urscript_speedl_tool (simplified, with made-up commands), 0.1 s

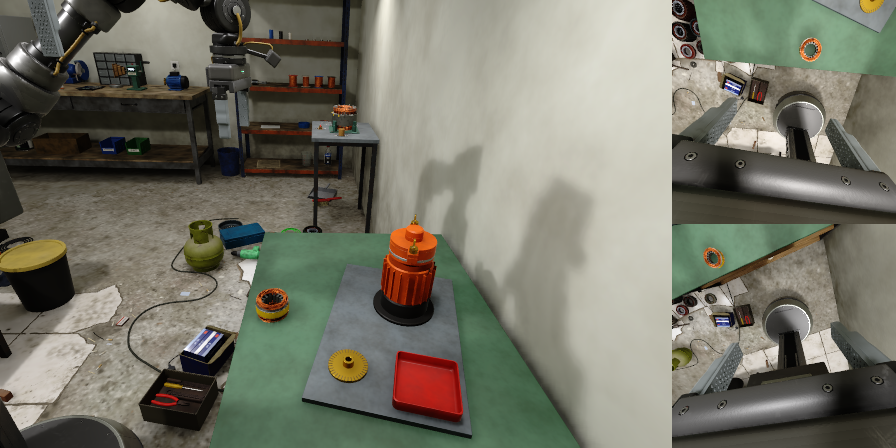R -345 18 419, 0 100 0, -9 0 -100, 110. L -205 167 768, 0 100 0, -9 0 -100, 110. Base. Camera 1372, 2 45 89, 100 -4 0

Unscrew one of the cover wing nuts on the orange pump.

right: speedl(in_tool([0.000, 0.000, 0.000, 0.00, 0.00, 0.00]), a=5)
right: rq_move(0)
left: speedl(in_tool([0.000, 0.000, 0.000, 0.00, 0.00, 0.00]), a=5)
left: rq_move(0)
set_base([0.280, -0.003, -0.28])
